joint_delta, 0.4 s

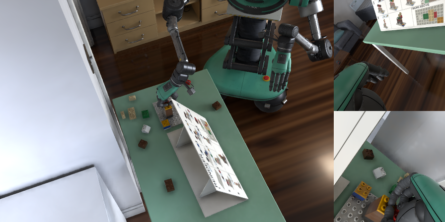R joints 115 30 -103 61 62 -81 88, 742 -281 84, 1 0 -100, 60 -80 1, 0, tips 19 38 102, 19 54 103, 7 43 69, -10 40 62, -21 40 55. L joints 61 27 -23 123 29 -114 36, 542 156 151, 0 0 -100, -100 0 0, 96, tips 15 12 123, 21 -106 124, 4 -106 125, -13 -107 122, -28 -104 102. Torso joints 106. Base. Camera 1627 90 1546, -49 -21 -84, -27 96 -8

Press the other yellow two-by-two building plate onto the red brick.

R497500500497502501496504t498494504i498507504m500500499r500501499l500500500 L503499499497500499500500
